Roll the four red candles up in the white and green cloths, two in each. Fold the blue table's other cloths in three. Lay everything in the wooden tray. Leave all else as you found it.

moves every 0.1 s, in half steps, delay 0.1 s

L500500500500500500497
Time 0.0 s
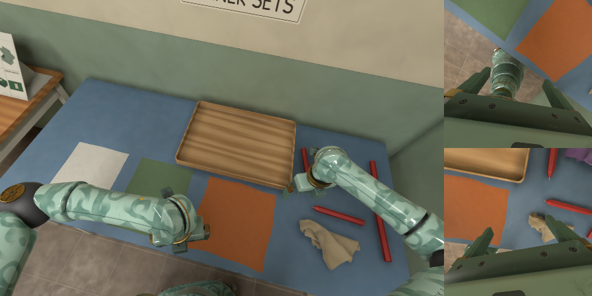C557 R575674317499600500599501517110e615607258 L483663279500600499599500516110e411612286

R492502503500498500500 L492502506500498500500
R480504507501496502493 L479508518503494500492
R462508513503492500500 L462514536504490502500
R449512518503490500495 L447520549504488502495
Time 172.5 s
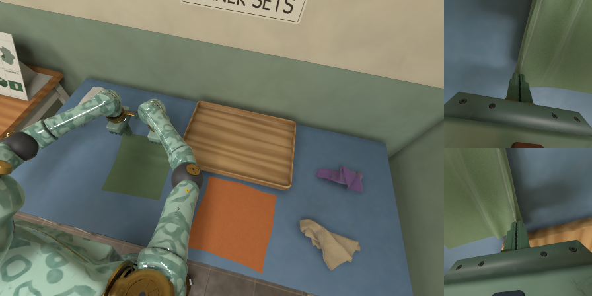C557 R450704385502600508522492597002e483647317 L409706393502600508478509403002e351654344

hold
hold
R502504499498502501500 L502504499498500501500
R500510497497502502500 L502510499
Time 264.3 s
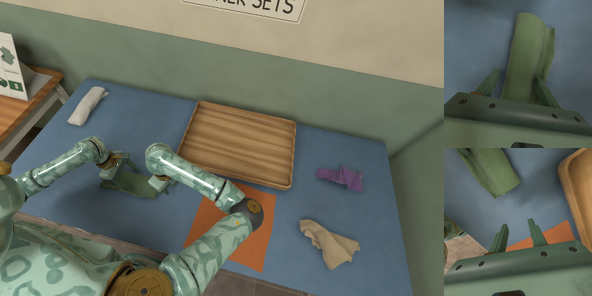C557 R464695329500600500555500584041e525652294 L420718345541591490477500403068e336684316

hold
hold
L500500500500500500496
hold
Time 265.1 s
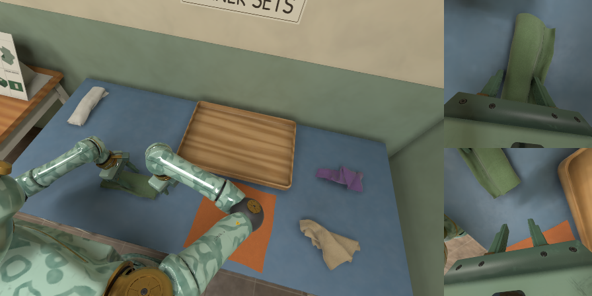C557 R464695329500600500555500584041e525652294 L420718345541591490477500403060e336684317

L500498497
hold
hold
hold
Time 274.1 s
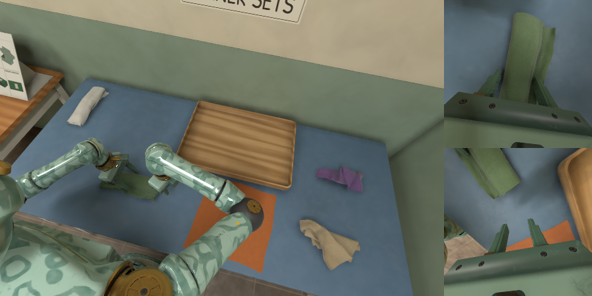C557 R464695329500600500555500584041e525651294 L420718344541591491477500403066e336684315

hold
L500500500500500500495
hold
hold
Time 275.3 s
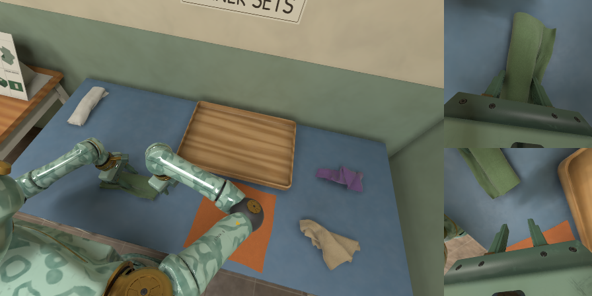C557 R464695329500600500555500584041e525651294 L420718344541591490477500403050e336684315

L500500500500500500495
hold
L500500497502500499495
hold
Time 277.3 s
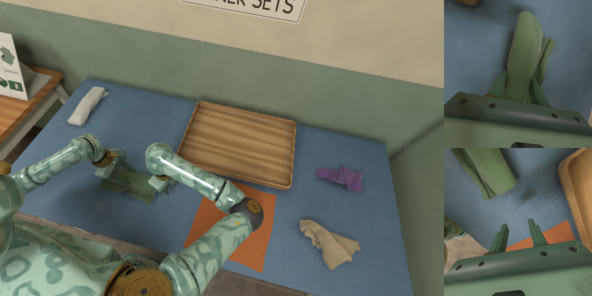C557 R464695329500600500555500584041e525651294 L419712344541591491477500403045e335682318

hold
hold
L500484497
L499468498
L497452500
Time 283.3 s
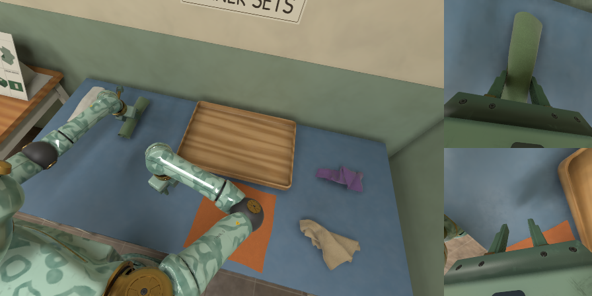C557 R464695329500600500555500584041e525651294 L404717425510591541597500476045e364661340

L499504498
L499504498
L499504498
L500504500
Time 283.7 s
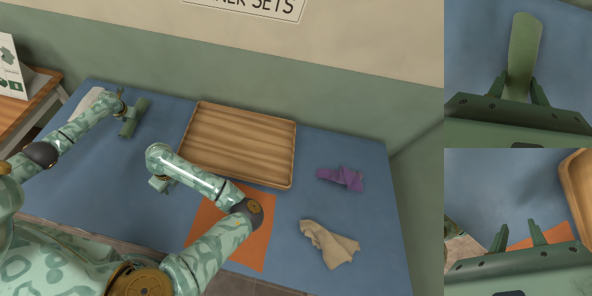C557 R464695329500600500555500584041e525651294 L404718425510591541597500476045e364661340

L500502500
L502502499
L499504498
L499498498
hold
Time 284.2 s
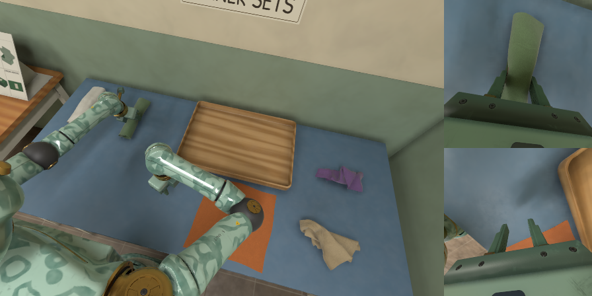C557 R464695329500600500555500584041e525651294 L404719425510590542597501476045e364661340

hold
hold
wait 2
L500498500500500500490
hold
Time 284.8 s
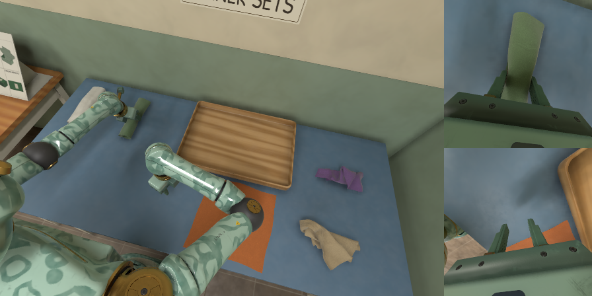C557 R464695329500600500555500584041e525651294 L404718425510591541597500476045e364661340

hold
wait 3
L500500497500500500522
hold
hold
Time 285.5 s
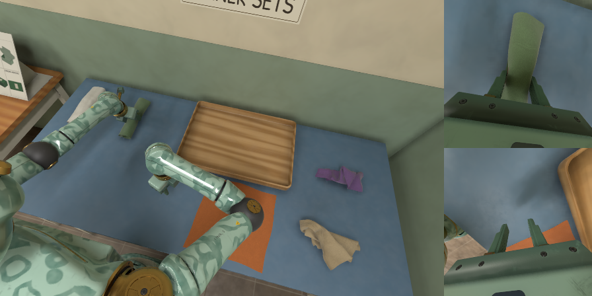C557 R464695329500600500555500584041e525651294 L404719425510591541597500476065e364661340

L500498500
hold
L500498500
hold
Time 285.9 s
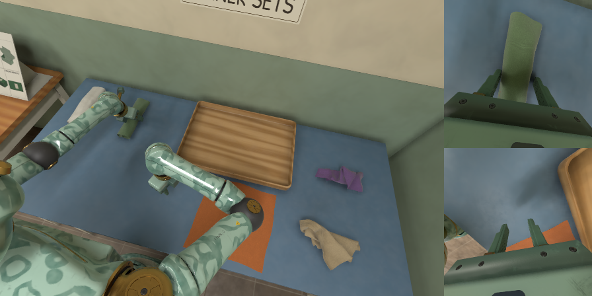C557 R464695329500600500555500584041e525651294 L404719425510591541597500476067e364661340

hold
R499498498500498500500 L497478492
R498500497 L497458485
R496500495502494499500 L493442473500502500500
R495500494502492499497 L492438462498508501494
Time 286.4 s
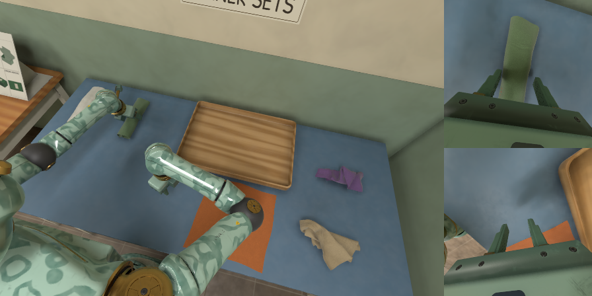C557 R464695328500600500553500585041e525652294 L404711423510591541597500476067e360663339

R493500490500492500500 L491444447495520504500
R491502487500490500500 L493454436491530504489
R490502483500490500500 L493460423489534505500
R490502480500490500500 L496464414490536507495
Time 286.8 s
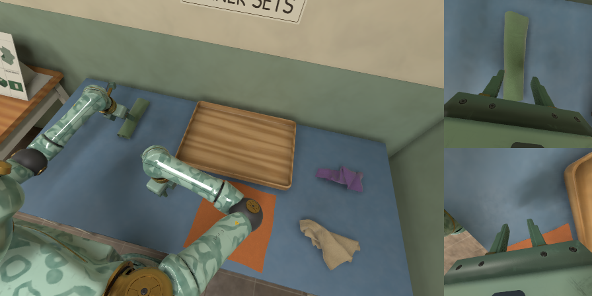C557 R462695326500600500547500588038e525652294 L402701412514592536592501461056e353666337

R491502477500490500500 L497470408490536507500
R489504475500490500496 L497474405489536505495
R489504478500490500500 L496480404489536505500
R489504478500490500500 L497488405489536505497
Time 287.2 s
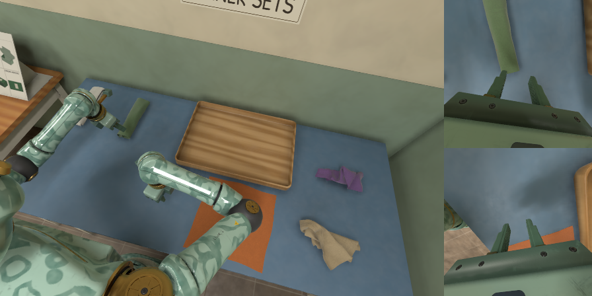C557 R460696321500600500540500592034e525653294 L401694390519595525577502436046e343671332

R490502480500492500500 L498496410490534507500
R491502482500492500500 L497498415492534509500
R493502483500492500500 L496502416493536510500
R493502483500494500497 L497504418494536512495
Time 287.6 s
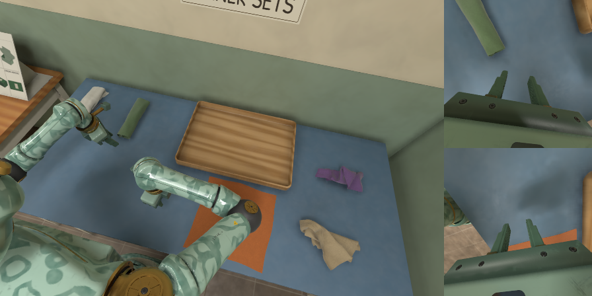C557 R458697317500600500534500594034e524654294 L400693372518597515558502418043e335671330

R494502485500494500500 L496504421494536512500e478494497
R494502485500494500500 L496504421495536511500
R494502485500494500500e496510498 L498506420495536511500
R494502485500494500500 L498508422495534511495
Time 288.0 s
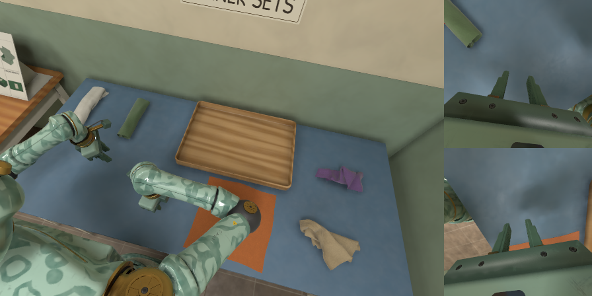C557 R456698314500600501530499595031e524655293 L400694355514599509534504406038e330669330

R494502485500494500500 L499510424495534511500e483480507
R494500485500494500497 L499510424495536511500
R494500485500494500500 L499512424495536511500
R494502485500492500500 L498516427495534511496
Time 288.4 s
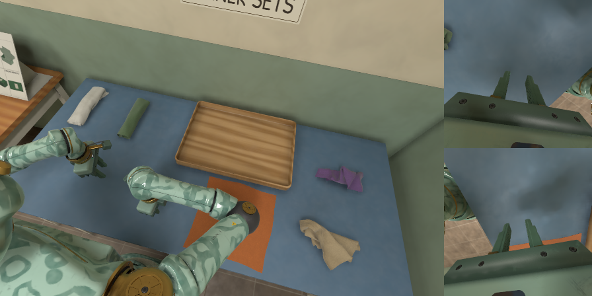C557 R455698311500600501526499597028e523656293 L399696339508600504509504400033e328666331

R495502486500492500500 L500518428495534511500e506492508
R496500488500494500500 L501520430495534511500e510494510
R497500490500496500500 L500518443496528508500e512500506
R497500492 L499514458496520505500
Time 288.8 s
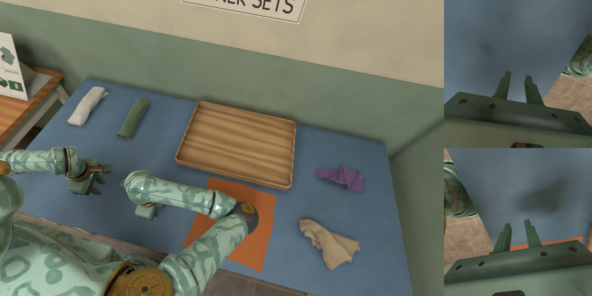C557 R454698308500600501521499598028e523657293 L399700325502600501485501401029e330666332

R499500496500498500500 L501508477498510504500
hold
L500500500500500500500
hold
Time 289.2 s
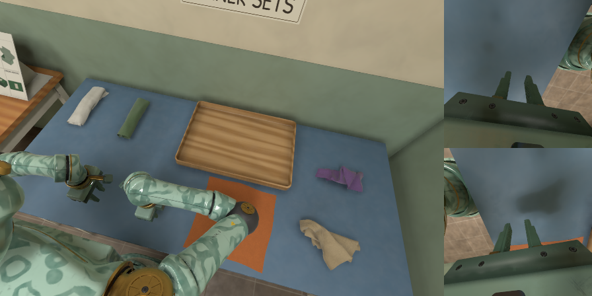C557 R454699308500600501520499598028e523657293 L399701322500600500480500402029e330666332

hold
hold
B499496500
B498490500
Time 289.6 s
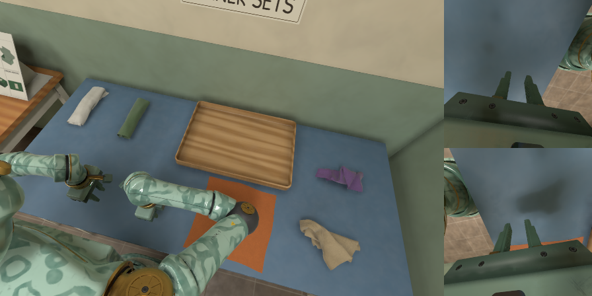C557 R454699308500600500520500598028e523657293 L399701322500600500480500402029e331666332

B497482500
B496475500
B495468501
B495462501
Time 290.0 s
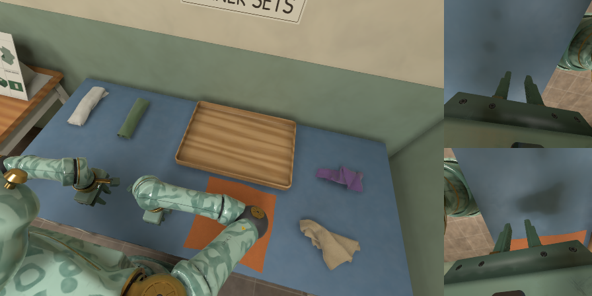C557 R462699305500600500520500598028e529657290 L407701319500600500480500402029e337666329

B494457501
B492453500
B491449500
L500498497 B492446501
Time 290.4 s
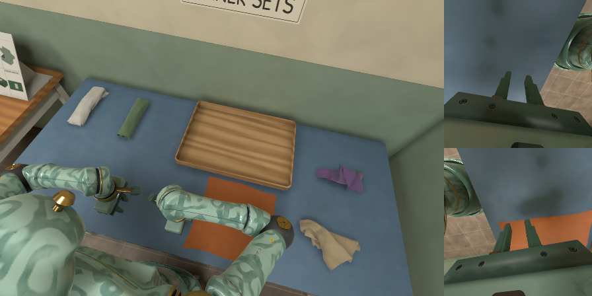C557 R482699296500600500520500598028e552657281 L427701311500600500481500402029e359666320

B492444501
B491443501
B491444500
B491445500
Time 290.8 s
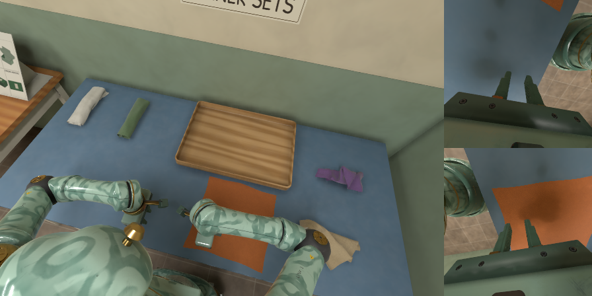C557 R505699287500600501520499598028e574657272 L450701301500600500481500402029e381666311

B492447501
B492450501
B493455501
B494460500
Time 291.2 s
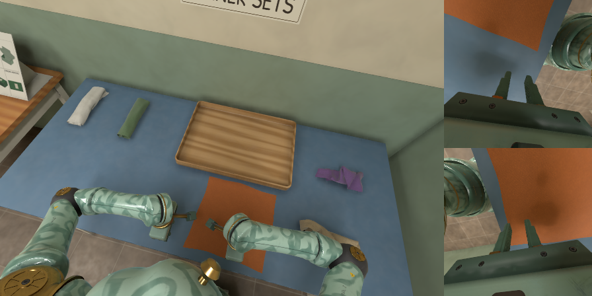C557 R523699280500600501520500598028e590657266 L468701294500600500481500402029e397666304

B495465500
B495471500
B496478501
B498486500
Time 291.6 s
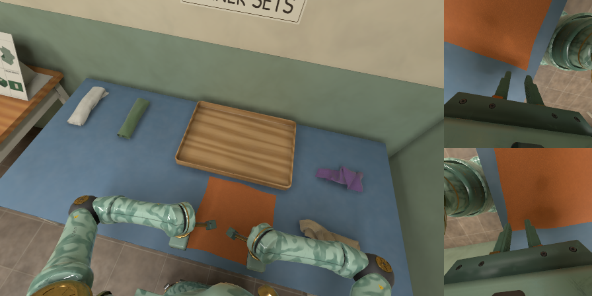C557 R538699274500600501519499598028e606657259 L482701288500600500481500402029e413666297

L497500500 B499493500
hold
hold
hold
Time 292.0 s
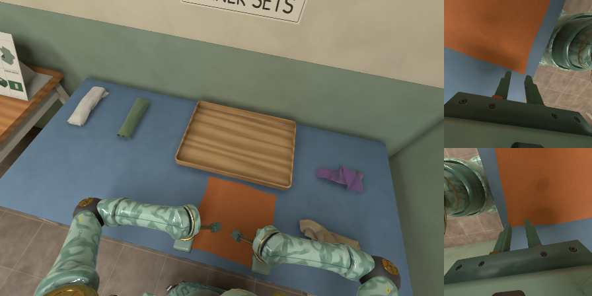C557 R539699273500600501519499598028e608657259 L484701287500600500481500402029e415666296

hold
R505508494500504500500 L505508496
R508518487500510500500 L510518493
R511532482500514500500 L513532491500498500500
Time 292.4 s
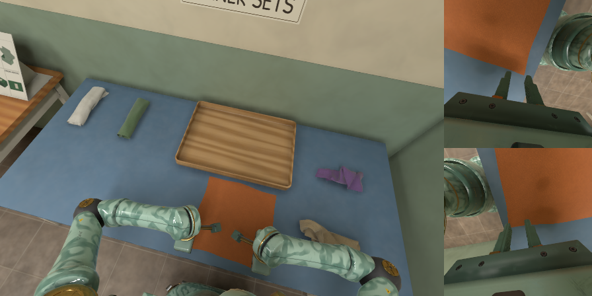C557 R540700272500600500523500597028e609658257 L485703286500600500481500402029e416668296

R511542482500518500500 L511540492
R508546487500514500500 L508546494
R502546493500508500500 L503544498e500542460
R500538497500504500500 L500538500e499536461
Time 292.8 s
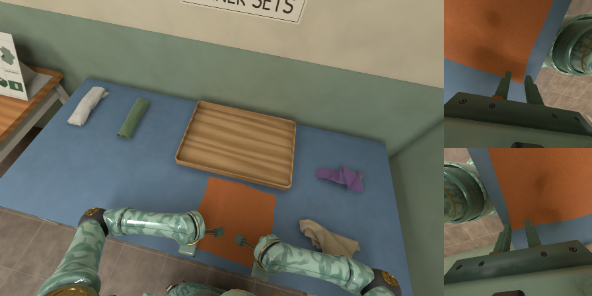C557 R541710269500600500532500595028e610664250 L486712285500600500482500402029e417676289

R500528497 L500528500
R502514499 L500514500
R500504500 L500504500
hold
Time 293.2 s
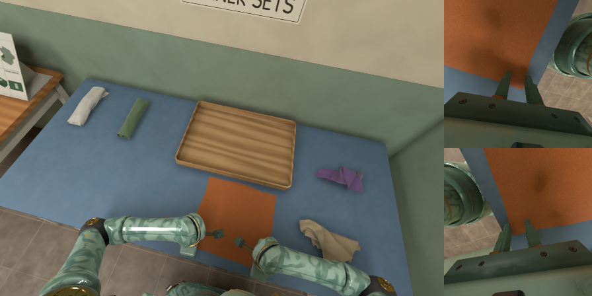C557 R541714269500600500533500595028e609667248 L486716285500600500482500402029e416679285

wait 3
R499506498 L500506500
R499514498 L500514500
hold
hold
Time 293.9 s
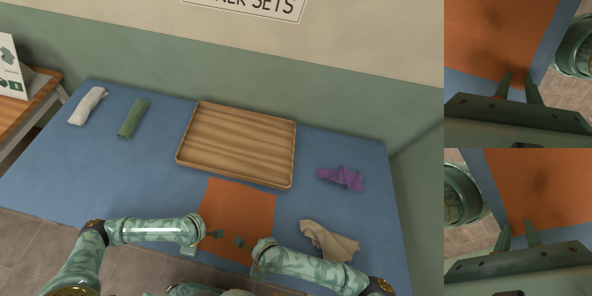C557 R541716269500600500533500595028e609668247 L486718285500600500482500402029e416680284

R500500500
hold
hold
R500502500 L500502500
R500504500 L500504500
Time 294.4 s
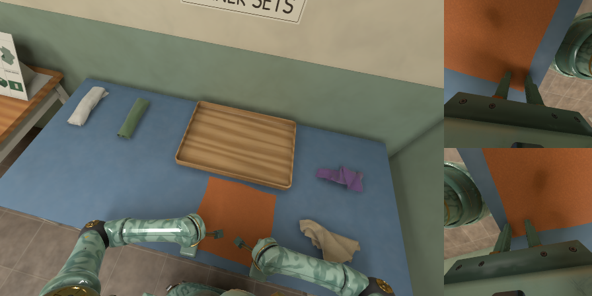C557 R541716269500600500533500595028e609668247 L486718285500600500482500402029e416680283

R499504498 L502504499
R499504498 L500504497
R499504498 L499506498500500500497
R500504500 L499506498500500500496
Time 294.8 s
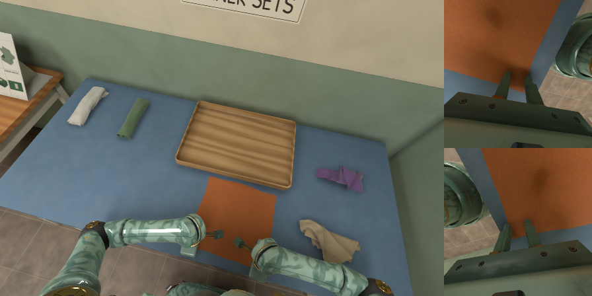C557 R541717269500600500533500594028e609669246 L487719285500600500482500402029e416680283

R500504500 L499504498500500500509
R502506499
hold
R500504500499500498496 L500504500500500500495
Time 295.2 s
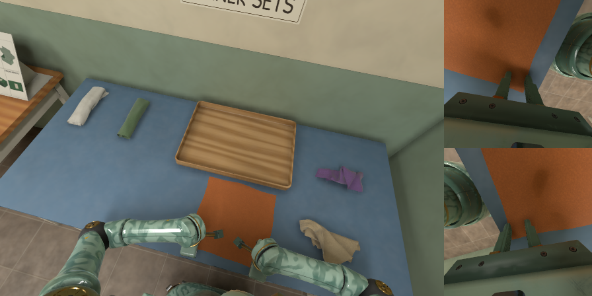C557 R541717269499600500533500595028e609669246 L486719285500600500482500402028e416680283

hold
R501504502500500500496
hold
R501504502502500499496 L500504500500500500495
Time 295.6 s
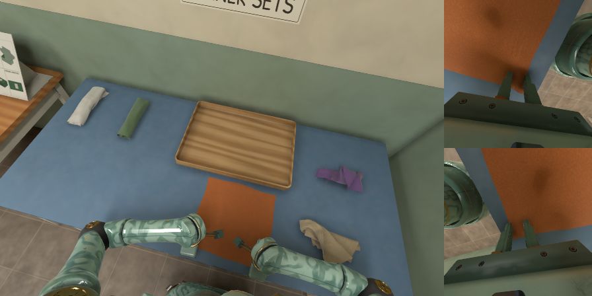C557 R541717269499600500533501595023e609669246 L487719285500600500482500402024e416680283

L500502503
R501504502500500500497 L500504503
hold
R501504502500500500497 L500504500500500500495
